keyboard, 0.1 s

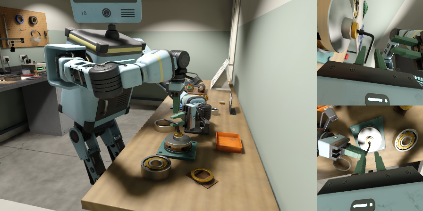R 76 288 874, 0 100 0, -26 0 -96, 26. L 68 355 909, -78 0 -62, 1 -100 -1, 26. Base. Camera 478, 0 30 96, 100 0 0

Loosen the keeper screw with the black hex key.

L> a2 s1
